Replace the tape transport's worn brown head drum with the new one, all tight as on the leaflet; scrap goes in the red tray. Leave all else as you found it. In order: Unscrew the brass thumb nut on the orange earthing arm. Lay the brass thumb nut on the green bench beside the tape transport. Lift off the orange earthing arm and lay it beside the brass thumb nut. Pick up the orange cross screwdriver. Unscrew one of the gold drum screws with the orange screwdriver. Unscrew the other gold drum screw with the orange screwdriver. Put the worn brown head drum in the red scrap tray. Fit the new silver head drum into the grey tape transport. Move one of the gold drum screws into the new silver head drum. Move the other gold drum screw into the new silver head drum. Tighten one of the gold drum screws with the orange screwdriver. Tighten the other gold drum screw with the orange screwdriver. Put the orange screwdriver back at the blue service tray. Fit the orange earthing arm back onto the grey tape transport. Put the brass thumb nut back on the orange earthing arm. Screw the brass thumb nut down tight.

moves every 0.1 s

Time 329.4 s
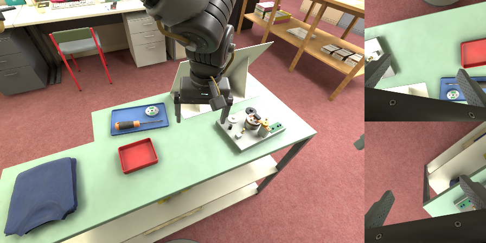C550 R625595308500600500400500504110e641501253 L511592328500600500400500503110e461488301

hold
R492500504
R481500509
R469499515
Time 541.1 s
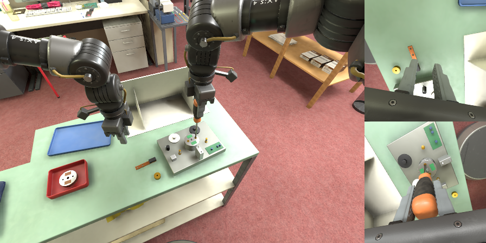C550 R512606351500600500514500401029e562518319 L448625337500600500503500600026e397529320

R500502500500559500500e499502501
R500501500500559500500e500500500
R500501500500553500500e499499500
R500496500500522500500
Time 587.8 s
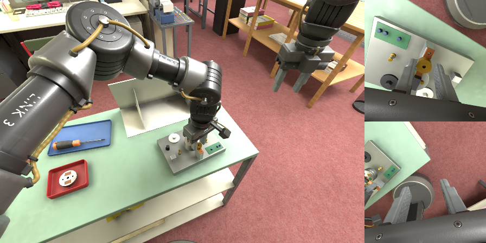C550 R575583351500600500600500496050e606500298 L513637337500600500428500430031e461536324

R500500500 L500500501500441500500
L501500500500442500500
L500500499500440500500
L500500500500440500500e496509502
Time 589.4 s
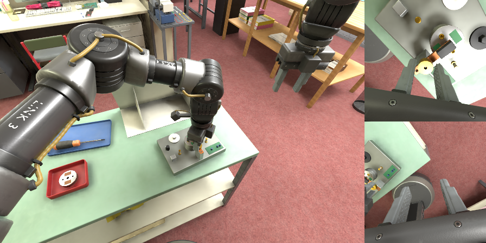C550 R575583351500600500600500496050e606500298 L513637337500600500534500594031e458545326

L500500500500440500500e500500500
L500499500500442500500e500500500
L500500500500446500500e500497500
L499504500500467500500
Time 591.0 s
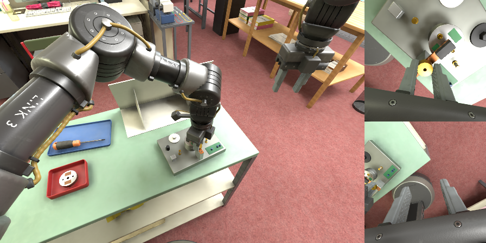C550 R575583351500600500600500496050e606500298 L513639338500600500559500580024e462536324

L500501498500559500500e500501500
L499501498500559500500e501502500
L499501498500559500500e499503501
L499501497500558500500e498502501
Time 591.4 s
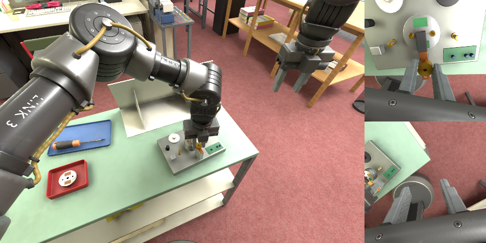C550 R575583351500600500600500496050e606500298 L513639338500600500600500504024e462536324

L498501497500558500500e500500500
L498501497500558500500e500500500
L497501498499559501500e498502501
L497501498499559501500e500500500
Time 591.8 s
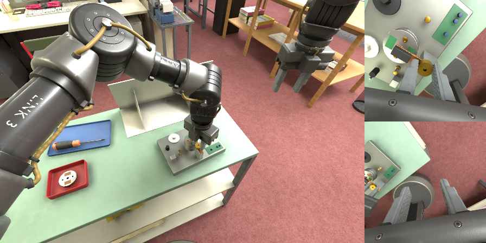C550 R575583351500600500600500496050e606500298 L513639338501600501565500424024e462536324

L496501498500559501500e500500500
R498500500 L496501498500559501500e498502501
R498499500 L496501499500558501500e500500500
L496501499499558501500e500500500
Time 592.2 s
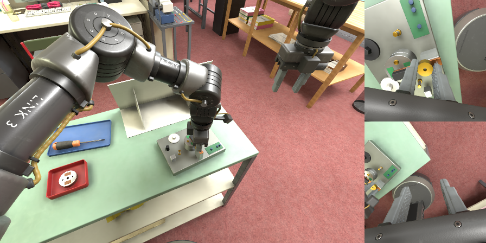C550 R575584351500600500600500496050e605500298 L513639338501600501481501402024e462536324

L496501499500558501500e500501500
L496501500500558501500e502498499
L497501500500556501500
L497501500500534501500
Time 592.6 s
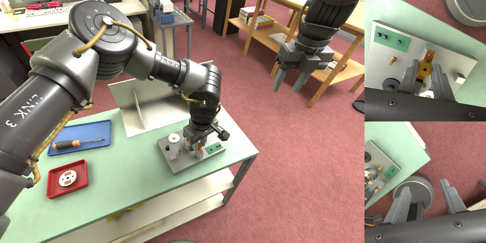C550 R575583351500600500600500496050e605500298 L513639338501600500413501451024e463534323

R500500500 L498501500500512501500
hold
R500500500
L498501500500499501510
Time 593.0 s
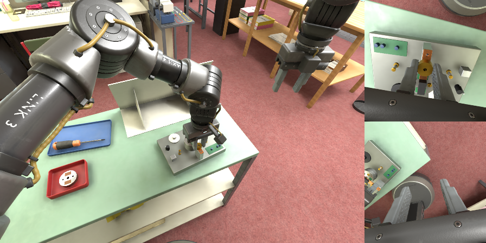C550 R575583351500600500600500496050e606500298 L513639337501600500408501461024e464533323

L498501500500499501507
hold
hold
L499499501
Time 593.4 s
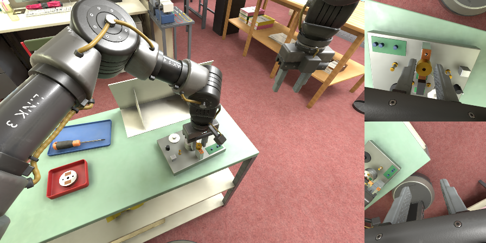C550 R575583351500600500600500496050e606500298 L513639337500600500408500461031e464534323

L500496500
L500493500500495500500
L500495500500475500500
L500498500500453500500
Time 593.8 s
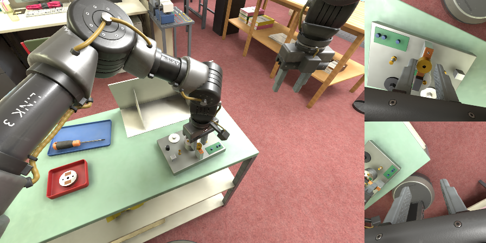C550 R575583351500600500600500496050e606500298 L513637338500600500421500438031e463533323

L500500500500443500500
L499500500500441500500
L500500500500442500500
L500500500500441500500
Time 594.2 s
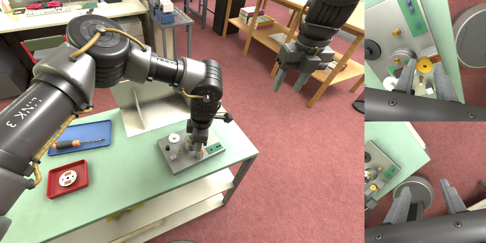C550 R575583351500600500600500496050e606500298 L513637338500600500498500400031e459540325

L500500500500440500500
L500501499500440500500e498507501
L500501500500441501500
L500499500500442501500e501500500
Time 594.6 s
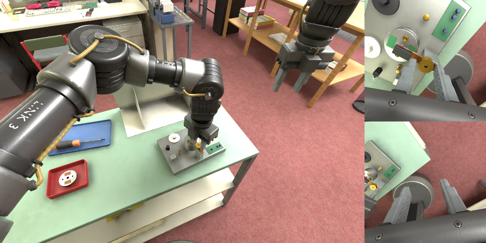C550 R575583351500600500600500496050e606500298 L513637338500600499578500437031e458545326

L500500499500441500500e500497500
L500500499500442500500e500499500
L500500500500441500500e500500500
L500499501500441500500e499501500
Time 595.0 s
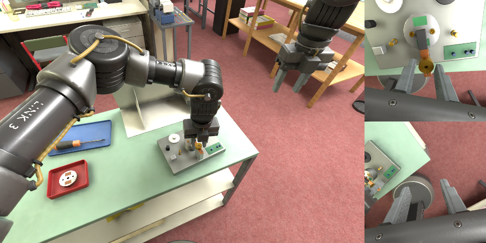C550 R575583351500600500600500496050e606500298 L513637338500600500598500521031e458544326

L500500500500442500500e500500500
L500500499500441500500e500497500
L500500499500441500500e500499500
L499500500500442501500e501501500
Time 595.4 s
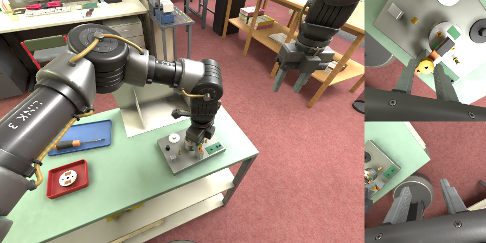C550 R575583351500600500600500496050e606500298 L513637337500600500545500590031e458544326

L499499500500441500500e499501500
L500500500500441500500e500501500
L500500500500441500500e500498500
L500500500500441500500e500499500
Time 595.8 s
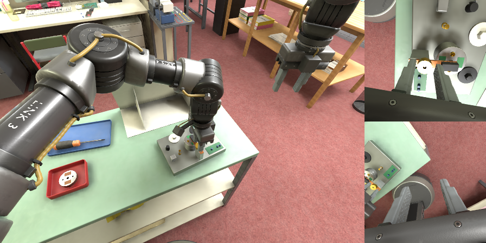C550 R575583351500600500600500496050e606500298 L513637338500600501458500591031e458544326

L500501499500440500500e500500500
L500500500500444500500
L500503500500466500500
L500505500500489500469
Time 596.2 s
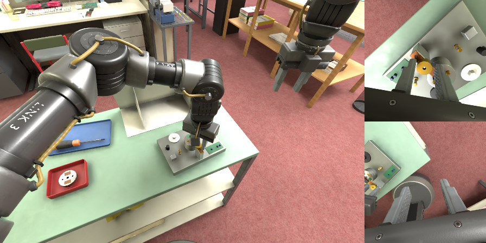C550 R575583351500600500600500496050e606500298 L513638338500600500412500547031e458546326

L500503500
hold
hold
hold
hold
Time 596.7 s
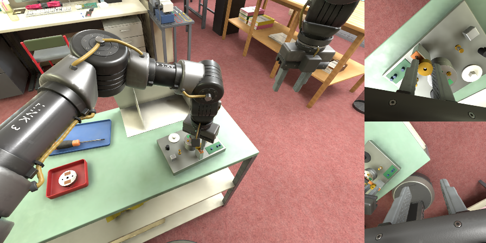C550 R575583351500600500600500496050e606500298 L513638338500600500412500547023e458547326

L499500500500504500500
R499500500 L498500500500525500500e502491499
L498500500500547500500
L498500500500557500500
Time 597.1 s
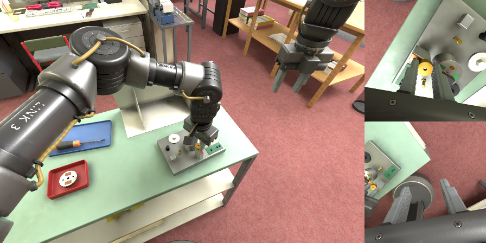C550 R575584351500600500600500496050e606500298 L513639338501600500435500576023e458545326

L499500500500558501500e508484496
L499500500500559501500
L499500499500559500500
L499500499500560500500
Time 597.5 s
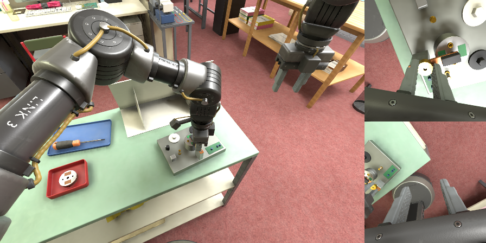C550 R575583351500600500600500496050e606500298 L513639338501600500518500598023e461538324

L499500499501559500500e504494498
L499500499501560500500e503499499
R500499499 L499500499500559500500e501501500
R500499499 L499500498500559500500e501501500
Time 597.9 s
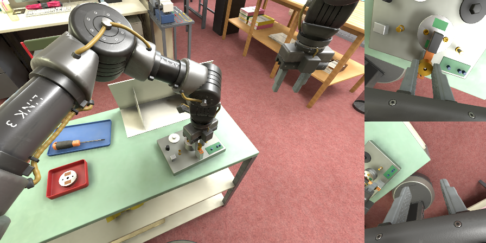C550 R575583351500600500600500496050e606500298 L513639338500600500588500548023e462536324

L499500498500560500500e500500500
L499500498500559500500e500501500
L498500498500559500500e498503501
L498500498500560500500e498502501
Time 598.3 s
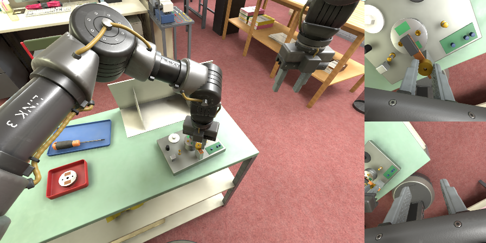C550 R575583351500600500600500496050e606500298 L513639338500600500592500460023e462536324

L498500498500559500500e500499500
L498500498500558500500e500500500
L497500499500559500500e498502501
L497500499500560500500e500499500
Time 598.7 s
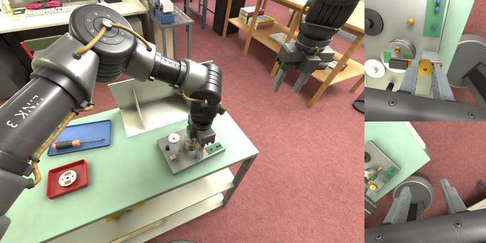C550 R575583351500600500600500496050e606500298 L513639338500600500526500404023e462536324

L497500499500559500500e500499500
L497500499500558501500e500501500
R498500500 L497500499500557501500e499499500
L497500500500543501500e498502501
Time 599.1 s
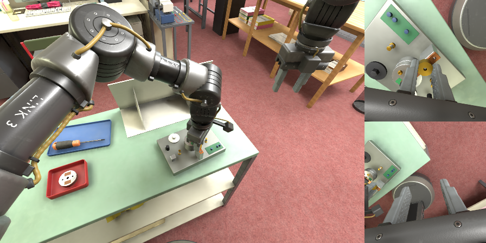C550 R575583351500600500600500496050e605500298 L513639337501600500442500418023e462536324

L497500500500526501500
L497500500500513500500
R500499499 L498500500
hold
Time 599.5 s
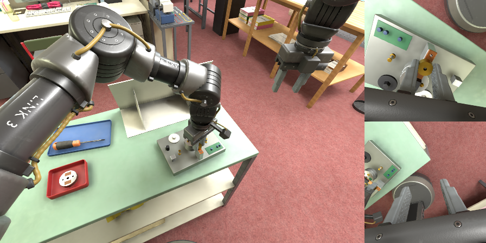C550 R575584351500600500600500496050e606500298 L513639338501600500424500435023e462537324

hold
L498500500500497501500
L498500500500494501510
L498500499500495501508
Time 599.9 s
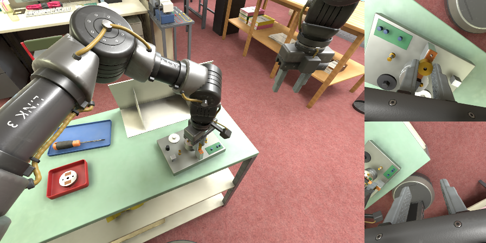C550 R575584351500600500600500496050e606500298 L513639338500600500426500432023e462537324

hold
hold
L500498500
L500488500
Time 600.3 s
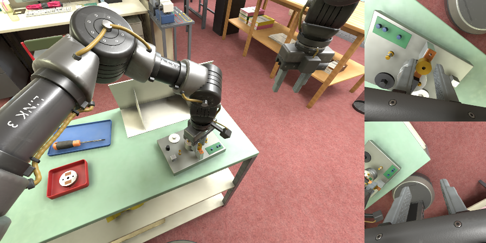C550 R575583351500600500600500496050e606500298 L513639337500600500428500431031e462537324

L501476499
L502466494
L503459488500500500539
L505458483
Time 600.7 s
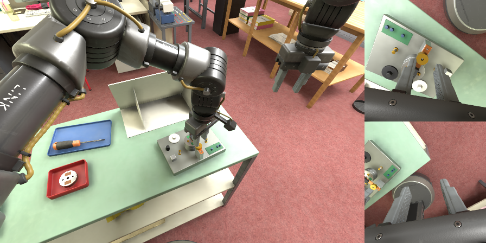C550 R575583351500600500600500496050e606500298 L514625335500600500428500431031e460527322

R500500500 L506461480
L506468482
L505474484
L504481487
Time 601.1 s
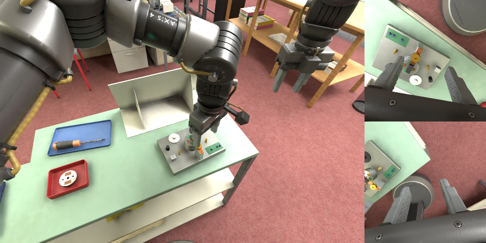C550 R575584351500600500600500496050e606500298 L516610327500600500428500431070e460516319

L503486491
L501493496
L501498499
hold
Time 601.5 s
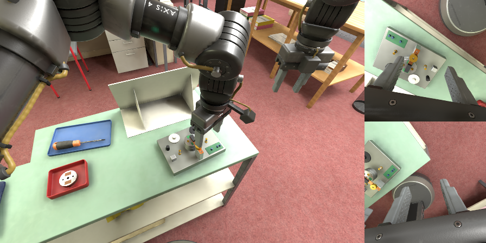C550 R575584351500600500600500496050e606500298 L517607325500600500428500431070e460514318

hold
hold
hold
hold
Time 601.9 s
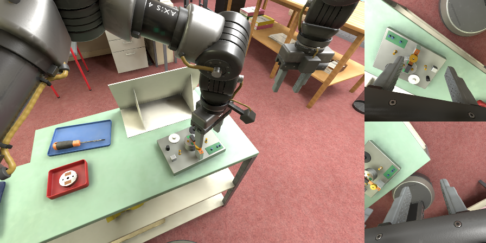C550 R575584351500600500600500496050e606500298 L517607325500600500428500431070e460514318

hold
hold
hold
hold
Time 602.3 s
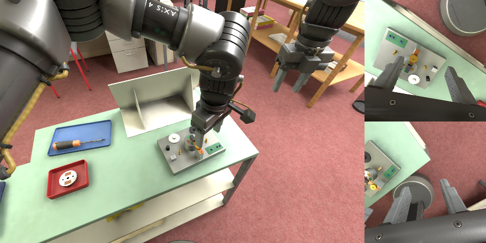C550 R575584351500600500600500496050e606500298 L517607325500600500428500431070e460514318

done
